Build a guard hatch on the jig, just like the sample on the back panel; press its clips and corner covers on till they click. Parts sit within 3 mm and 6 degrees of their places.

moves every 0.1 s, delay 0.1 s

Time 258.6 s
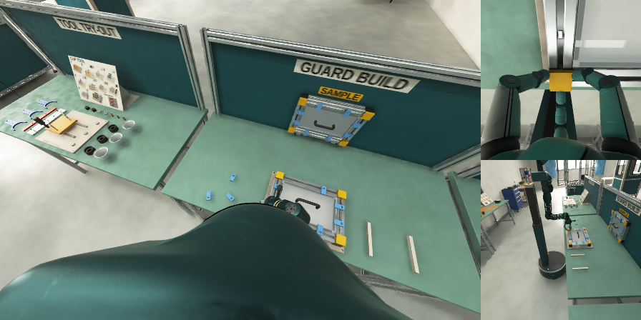C558 R534692295500600501565501424039t500471652i525514651m479512651e496646239

R500500500t500506498i494494497m503498499
R500501500t500501500i499499500m501500500
R500502500t500499500i501500500m499500500
R500501500t500498500i501501500m499501500
Rt500498500i501501500m498501500
Rt500498500i502501500m497502500
R500497500t500495500i505503500m492505500
R500491500i507504500
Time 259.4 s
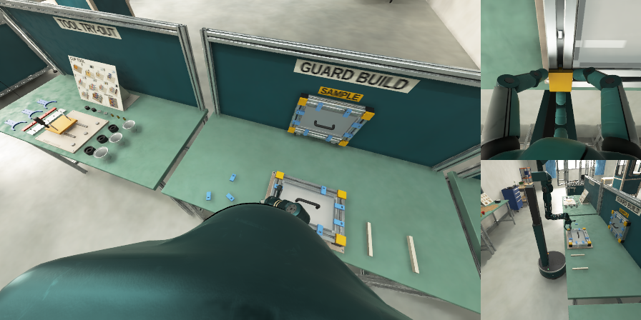C558 R534693295500600501565501424046t500467652i528516652m476514652e496646239

R501488503i504502501m494504501
R503491510
R506496517499500500500
R508500523
R507503521499500500500
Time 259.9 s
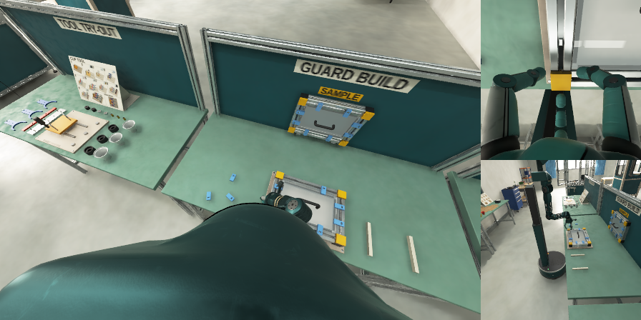C558 R536689300500600500565500424058t500463652i533519653m468518652e501646244

R503505511
R500506502
R499507499
R499507499
R500507500m498501501
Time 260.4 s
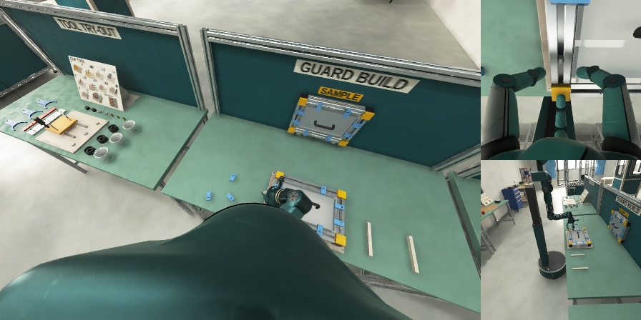C558 R537690305500600499565500424057t500463652i533519653m469518651e503646247

Rm497502502
Rm497502503
hold
R500503500t500505500i495497499m501499502
R500498500t500510500i495497500m506496502
